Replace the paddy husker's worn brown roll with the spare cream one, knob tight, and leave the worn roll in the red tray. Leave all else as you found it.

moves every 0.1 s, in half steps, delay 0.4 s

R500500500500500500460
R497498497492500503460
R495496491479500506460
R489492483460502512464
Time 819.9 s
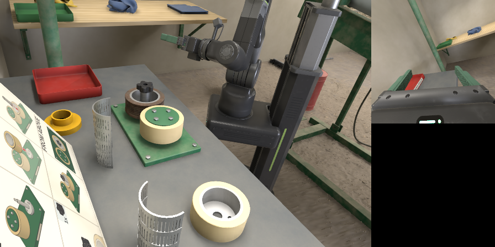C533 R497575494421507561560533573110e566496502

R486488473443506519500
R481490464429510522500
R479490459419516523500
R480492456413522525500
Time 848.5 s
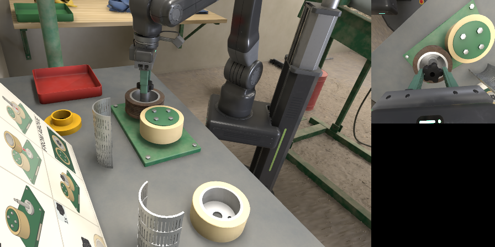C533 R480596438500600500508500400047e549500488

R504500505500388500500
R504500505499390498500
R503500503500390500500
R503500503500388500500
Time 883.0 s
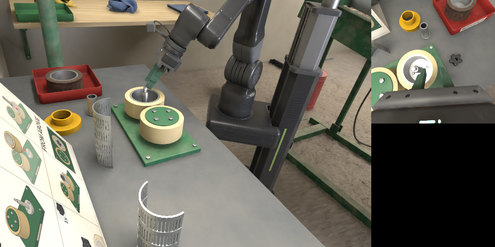C533 R481598450451587493486500599035e565496504

R394502471501494497500
R392528478
R399546486498496501500
R418554491
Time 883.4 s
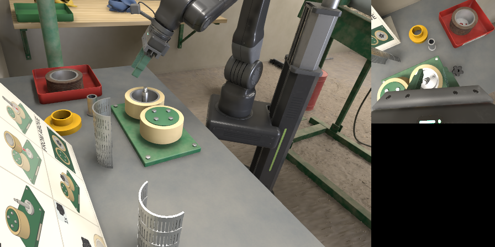C533 R469586443452587491482500598050e563496502

R437554497
R461544499501498502500
R479532501
R492514503
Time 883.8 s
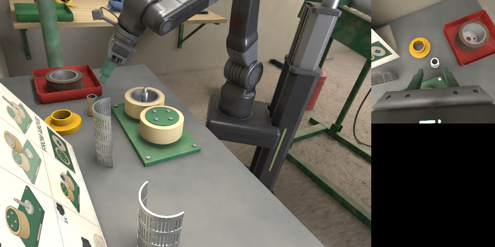C533 R446593438454588490479500598050e546500489

hold
R503498501
hold
hold
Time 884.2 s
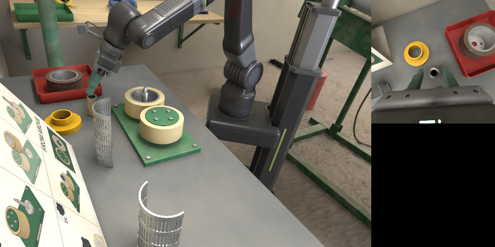C533 R438602438454588490478500597050e536505482

hold
R503498503
hold
R503498501
R503498501
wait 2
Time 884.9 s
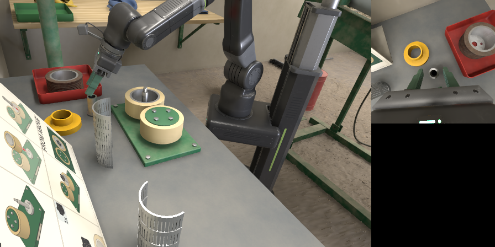C533 R438602438454588489478500598050e536505482

R501514502
R501530502
R501538504
R503536503
R503532501
R503526501
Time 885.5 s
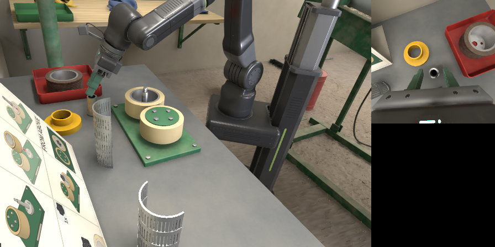C533 R439603438453588489478500598050e535505482

R501514502
hold
hold
R503498501500500500460
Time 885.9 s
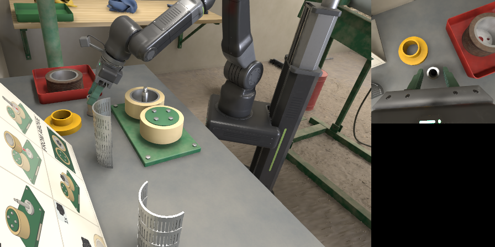C533 R439612438453588489478500598050e532507479

R503498501500500500460
R503498501500500500460
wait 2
R501498502500500500466
hold
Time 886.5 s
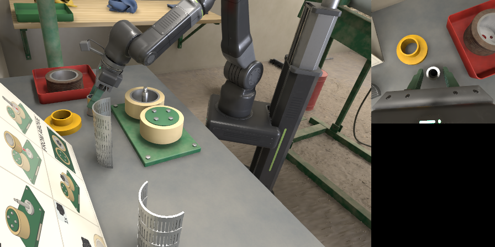C533 R439614438454588490478500598050e531508479

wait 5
R501480502
R503460501
R510434498
R518416498498498501500
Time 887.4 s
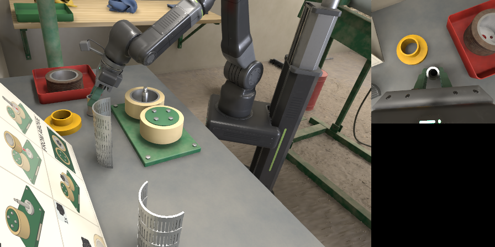C533 R439614438454588490478500598029e531508479

R533402497498494501500
R549398495500494500500
R571406496500494500500
R587422498500494500500
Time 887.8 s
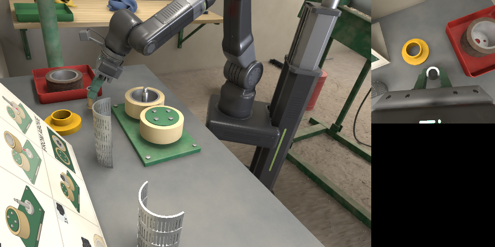C533 R440604437454588489478500597029e535506481

R601446502500492500500
R608470503
R600494506499494498500
R583512506
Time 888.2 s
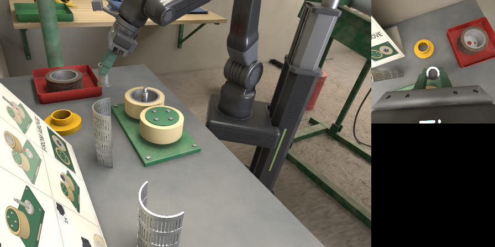C533 R452584437454588487473500596029e548500490

R557520505
R533520503500498500500
R513512502
hold
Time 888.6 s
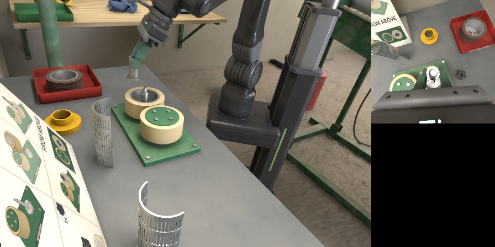C533 R473579437455588485469500595029e563496502

R501500502
hold
hold
hold
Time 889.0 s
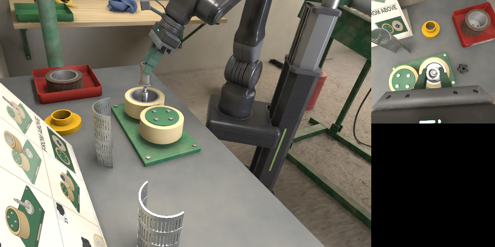C533 R479582438455588484468500595029e566496506

hold
R498500501
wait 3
R501508502
R501518502
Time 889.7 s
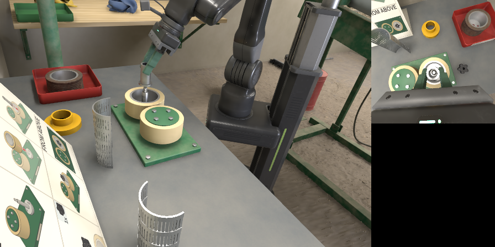C533 R479583438455588485468500595029e566496506

R501524502
R503526501
R503526501
R501526504
R499534503
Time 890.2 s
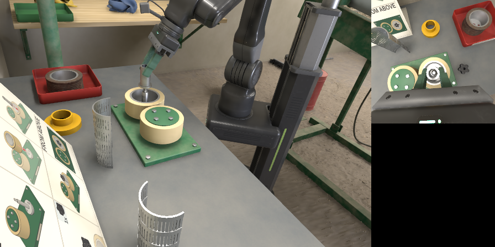C533 R479585438455588485468500595029e566496505

R501544502
R501546502
R501542502
R501532502
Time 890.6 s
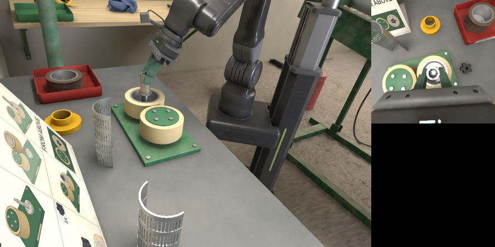C533 R479591438455588485468500595029e564496502

R501522502502500499515
R501510502
R503502501500500500500
hold
